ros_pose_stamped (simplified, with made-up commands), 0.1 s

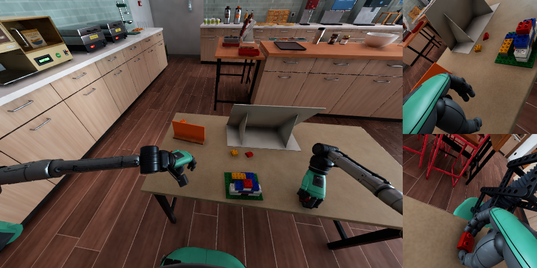R 398 -401 737, 0 0 -100, -96 28 0, 33, tips 15 22 124, 23 70 125, 6 70 125, -10 40 66, -21 39 60. L 400 113 847, 1 1 -100, -86 51 0, 39, tips 15 -20 124, 24 -74 125, 6 -74 125, -10 -40 66, -21 -39 60. Base. Head 7 40. Camera 118 10 1350, 71 9 -70, 12 -99 -1
right_pose: {position: {x: 0.3980, y: -0.4009, z: 0.7375}, orientation: {x: 0.600, y: -0.800, z: 0.002, w: 0.000}}
right_gripper: {position: 0.0332}
right_thumb: {thumb_x: 0.0148, thumb_y: 0.0221, thumb_z: 0.1240}
right_index: {index_x: 0.0233, index_y: 0.0702, index_z: 0.1254}
right_middle: {middle_x: 0.0060, middle_y: 0.0702, middle_z: 0.1255}
right_ring: {ring_x: -0.0100, ring_y: 0.0397, ring_z: 0.0660}
right_little: {little_x: -0.0210, little_y: 0.0387, little_z: 0.0598}
left_pose: {position: {x: 0.4000, y: 0.1126, z: 0.8465}, orientation: {x: -0.495, y: 0.869, z: 0.002, w: 0.004}}
left_gripper: {position: 0.0388}
left_thumb: {thumb_x: 0.0152, thumb_y: -0.0201, thumb_z: 0.1245}
left_index: {index_x: 0.0241, index_y: -0.0741, index_z: 0.1254}
left_middle: {middle_x: 0.0063, middle_y: -0.0737, middle_z: 0.1252}
left_ring: {ring_x: -0.0098, ring_y: -0.0403, ring_z: 0.0661}
left_little: {little_x: -0.0210, little_y: -0.0388, little_z: 0.0600}
base: {forward: 0.0000, left: 0.0000, turn_left: 0.000}
head: {pan: 0.121, tilt: 0.697}

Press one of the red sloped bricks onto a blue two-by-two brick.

right_pose: {position: {x: 0.3975, y: -0.4008, z: 0.7370}, orientation: {x: 0.600, y: -0.800, z: 0.003, w: -0.001}}
right_gripper: {position: 0.0260}
right_thumb: {thumb_x: 0.0147, thumb_y: 0.0244, thumb_z: 0.1240}
right_index: {index_x: 0.0233, index_y: 0.0651, index_z: 0.1254}
right_middle: {middle_x: 0.0060, middle_y: 0.0652, middle_z: 0.1255}
right_ring: {ring_x: -0.0100, ring_y: 0.0398, ring_z: 0.0659}
right_little: {little_x: -0.0207, little_y: 0.0386, little_z: 0.0598}
left_pose: {position: {x: 0.3999, y: 0.1126, z: 0.8466}, orientation: {x: -0.495, y: 0.869, z: 0.002, w: 0.004}}
left_gripper: {position: 0.0387}
left_thumb: {thumb_x: 0.0152, thumb_y: -0.0203, thumb_z: 0.1244}
left_index: {index_x: 0.0241, index_y: -0.0750, index_z: 0.1253}
left_middle: {middle_x: 0.0063, middle_y: -0.0745, middle_z: 0.1251}
left_ring: {ring_x: -0.0098, ring_y: -0.0404, ring_z: 0.0656}
left_little: {little_x: -0.0207, little_y: -0.0387, little_z: 0.0600}
